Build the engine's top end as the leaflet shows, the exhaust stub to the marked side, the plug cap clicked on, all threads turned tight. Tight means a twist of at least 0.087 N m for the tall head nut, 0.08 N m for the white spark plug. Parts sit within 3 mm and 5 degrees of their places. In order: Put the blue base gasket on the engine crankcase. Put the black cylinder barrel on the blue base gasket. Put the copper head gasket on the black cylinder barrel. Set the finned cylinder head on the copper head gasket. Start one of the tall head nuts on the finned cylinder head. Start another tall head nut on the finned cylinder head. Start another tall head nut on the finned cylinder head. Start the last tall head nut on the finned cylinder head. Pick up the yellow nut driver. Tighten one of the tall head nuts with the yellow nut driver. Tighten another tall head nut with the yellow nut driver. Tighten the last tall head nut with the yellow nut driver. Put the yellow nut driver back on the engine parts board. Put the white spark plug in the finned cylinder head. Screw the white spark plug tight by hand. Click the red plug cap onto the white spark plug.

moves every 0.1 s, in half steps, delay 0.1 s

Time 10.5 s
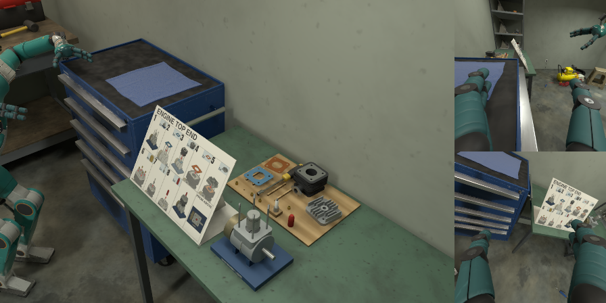C537 R333679529579549537559457432126t500425646i512574647m488574647e249680450 L336692656554507416416498446126t500575645i512426647m488426647e239717724

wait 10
R500494500 L500494500e512524498
R498478500e496478501 L498478500e535554493
R498460500500500498500e492460503 L498460500500500498500e553562487
R498448500e488448504 L500450500e562548484
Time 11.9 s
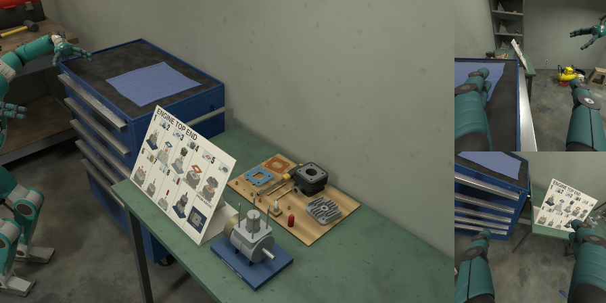C537 R332677529579549537559457432126t500425646i512574647m488574647e249678450 L336690656554506416416498446126t500575645i512426647m488426647e242722724

R498450500e487444506 L500450500e564532481
R500458500e485446506 L500456500e560522478
R502476500500500502500e486454502 L502472502e549520473
R504494499 L504492499500500502500e539524475
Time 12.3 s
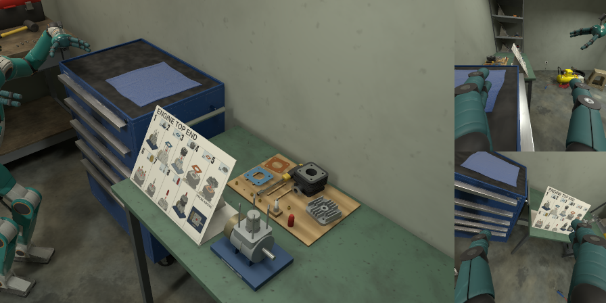C537 R332666529579548537559456432126t500425646i512574647m488574647e246667451 L336680656554506416416499446126t500575645i512426647m488426647e255730719

Le522518485
hold
hold
hold
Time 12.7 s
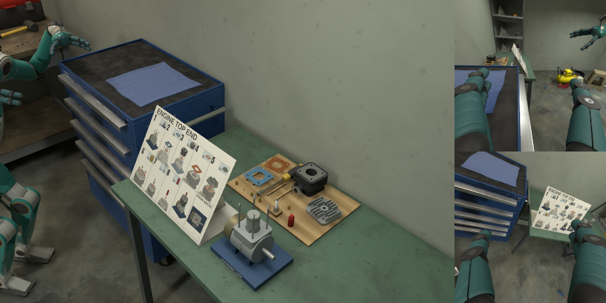C537 R333665529579549537559457432126t500425646i512574647m488574647e245664451 L336679656554506416416498446126t500575645i512426647m488426647e261734716

hold
R502496500500500498500
R506490501497498492500 L500500500
R512482500494494487500
R518474502491492481500
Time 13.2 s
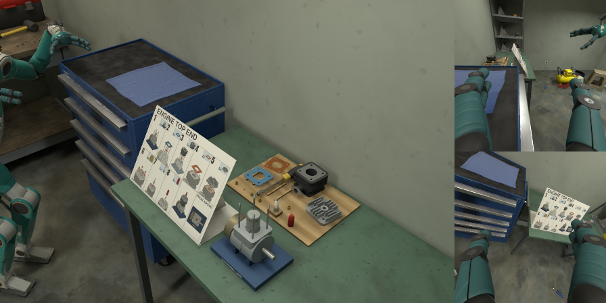C537 R333664529580547537558455433126t500425646i512574647m488574647e245663451 L336679656554506416416498446126t500575645i512426647m488426647e261734716

R522464501488490473500
R525454503485490464500
R525446503482488458500
R525438505476484453500
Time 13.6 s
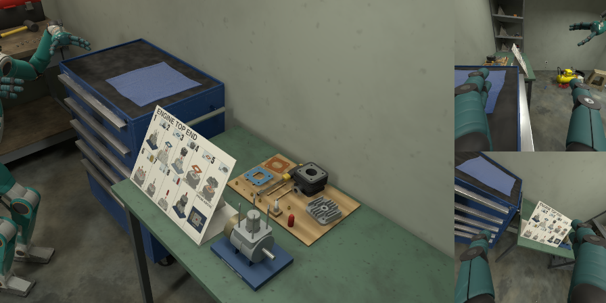C537 R338657530585535539552438441126t500425646i512574647m488574647e245663451 L336679656554506416416498446126t500575645i512426647m488426647e261734716

R521430507471484445500
R516426512466484438500
R508424515459482435500
R500424518454482429500
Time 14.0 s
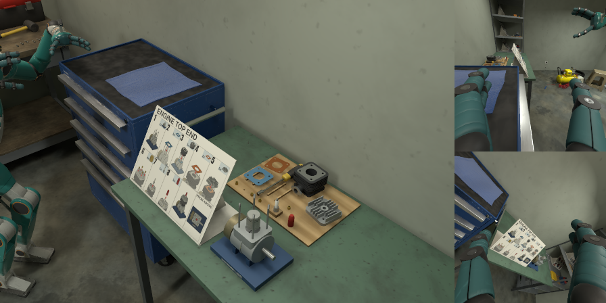C537 R342644531589513544533415459126t500425646i512574647m488574647e245662452 L336679656554506416416498446126t500575645i512426647m488426647e261734716

R491428523448482424500
R480436529441482421500
R466448535439484417500
R457464540434484414500
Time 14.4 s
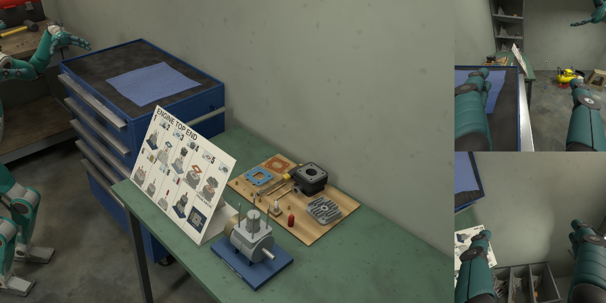C537 R341627536582485556485401496126t500425646i512574647m488574647e245661452 L336679656554506416416498446126t500575645i512426647m488426647e261734716

R450484545430482412500
R444502546426482413500
R438522547424480413500
R433540543424478411500
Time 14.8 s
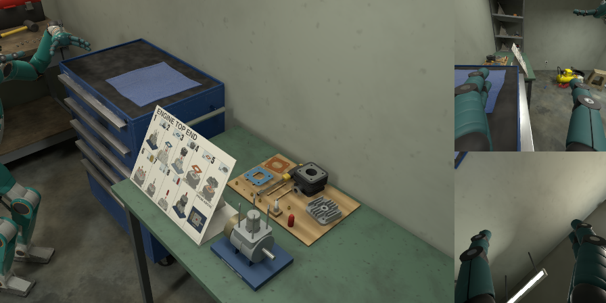C537 R330621547556475579424447537126t500425646i512574647m488574647e245661453 L336679656554506416416498446126t500575645i512426647m488426647e261734717

R438564534424476413500
R443576526424476417500
R451586515423476419500
R460592501423476423500
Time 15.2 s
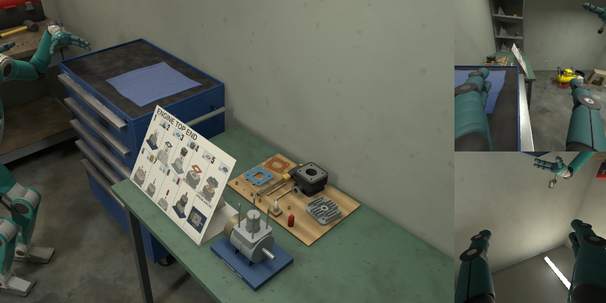C537 R316634555532497595408525531126t500425646i512574647m488574647e245662453 L336679656554506416416498446126t500575645i512426647m488426647e261734717

R470596486424476427500
R482594472426476431500
R497588460427476435500e496494499
R507580449426478441500
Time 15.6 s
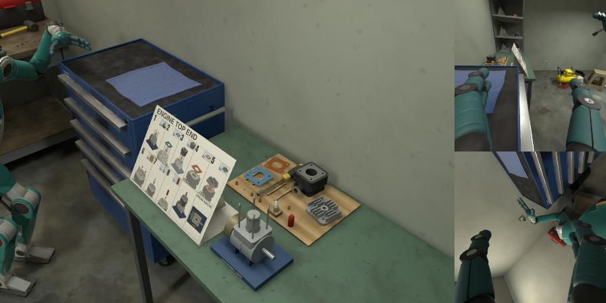C537 R309655553525536590436576487126t500425646i512574647m488574647e246664452 L336679656554506416416498446126t500575645i512426647m488426647e261734717

R516572439428482447500
R523562430431484451500
R526546426432486457500
R528534424434490462500
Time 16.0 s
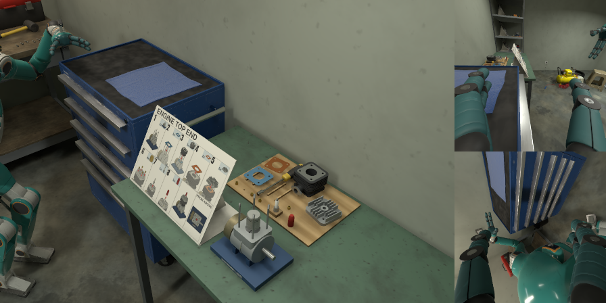C537 R312672539534566567474575439126t500425646i512574647m488574647e245664451 L336679656554506416416498446126t500575645i512426647m488426647e261734716

R528524424439492466500
R528514424444494471500
R526506426448498477500
R521498433455500480500
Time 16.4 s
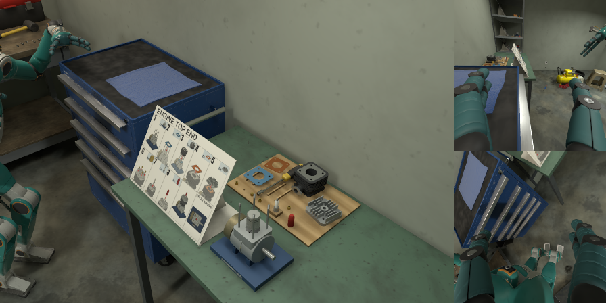C537 R319678522550579536495544410126t500425646i512574647m488574647e246665451 L336679656554506416416498446126t500575645i512426647m488426647e261734716

R518494441459500483500
R515492448464502487500
R510490454470502488500
R507492465477502491500
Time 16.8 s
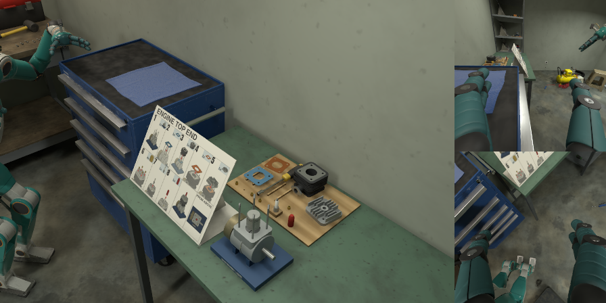C537 R323677508560579511499515401126t500425646i512574647m488574647e246665451 L336679656554506416416498446126t500575645i512426647m488426647e261734716

R506494473483502494500
R504494481487502496500
R501496490
hold
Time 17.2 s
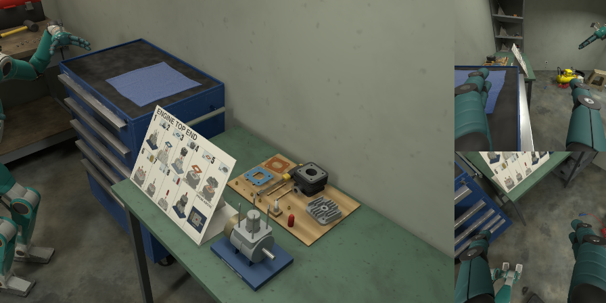C537 R324675502564577500498502400126t500425646i512574647m488574647e246666450 L336679656554506416416498446126t500575645i512426647m488426647e261734716

hold
R513506508500502498500 L504496485505494505500
R526510517499504496500 L510492468510490511500
R544518526499506492500 L519486443518482518500
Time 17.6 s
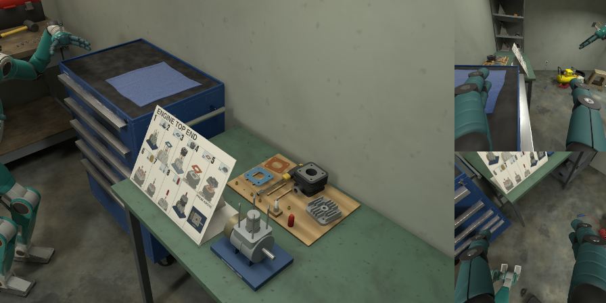C537 R325675501564576499498500400126t500425646i512574647m488574647e246665451 L336679656554507416416498446126t500575645i512426647m488426647e261732717

R557522533498508488500e491420538 L524482422523476523500
R548520528499506490500 L526480408526474525500e560336540
R533514520501502494500 L526480408524472525500
R519508510501500496500 L526478410523472523500
